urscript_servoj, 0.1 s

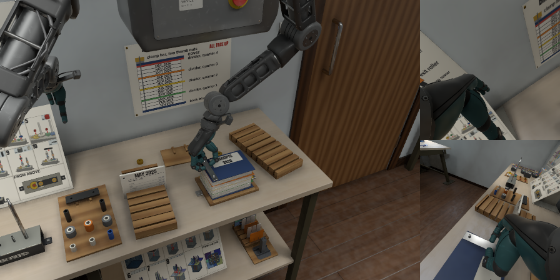R joints 22 34 -104 98 38 -37 -7, 58 -52 94, -28 -21 -94, -5 98 -21, 5, tips 18 33 106, 19 61 108, 6 45 62, -10 43 55. L joints -54 35 13 134 18 -45 22, 284 348 295, 0 0 -100, -100 0 0, 96, tips 15 12 123, 21 -106 124, 4 -106 125, -13 -107 122. Torso joints 681. Base. Camera -777 295 915, 73 -31 -61, -39 -92 0
servoj([0.3887, 0.6010, -1.8080, 1.7156, 0.6703, -0.6430, -0.1208]) # right
rq_move(241) # right
set_thumb([0.018, 0.033, 0.106]) # right
set_index([0.019, 0.061, 0.108]) # right
set_middle([0.006, 0.045, 0.062]) # right
set_ring([-0.010, 0.043, 0.055]) # right
servoj([-0.9385, 0.6029, 0.2298, 2.3443, 0.3159, -0.7876, 0.3787]) # left
rq_move(0) # left
set_thumb([0.015, 0.012, 0.123]) # left
set_index([0.021, -0.106, 0.124]) # left
set_middle([0.004, -0.106, 0.125]) # left
set_ring([-0.013, -0.107, 0.122]) # left
set_torso([0.681])
set_base([0.000, 0.000, 0.0000])

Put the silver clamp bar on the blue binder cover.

rq_move(229) # right
set_thumb([0.018, 0.029, 0.106]) # right
set_index([0.019, 0.065, 0.107]) # right
set_ring([-0.010, 0.044, 0.055]) # right
